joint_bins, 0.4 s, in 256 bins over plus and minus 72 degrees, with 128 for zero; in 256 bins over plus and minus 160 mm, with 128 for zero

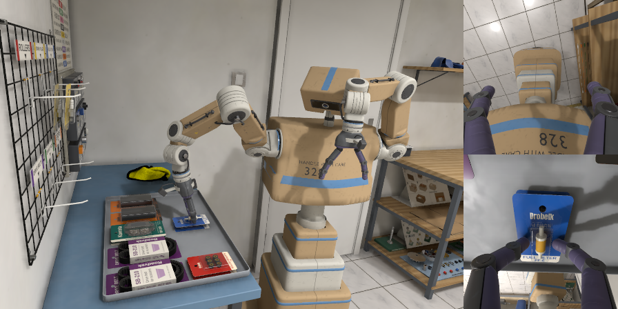R joints 134 21 101 116 56 35 -61, 179 -524 39, -5 24 -97, -98 -22 0, 31, tips 0 -24 146, 0 24 146. L joints 160 -16 -111 81 -49 68 -68, 281 -42 237, 0 0 -100, 0 -100 0, 126, tips 0 75 146, 0 -74 147. Torso joints 384. Base. Camera 1189 -555 566, -95 15 -28, 13 99 7

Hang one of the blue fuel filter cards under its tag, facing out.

128 128 128 128 128 128 128 17 128 139 124 128 112 122 128 128 128 128 128 128 128 255 128 128 128 128 128 128 128 128 128 128
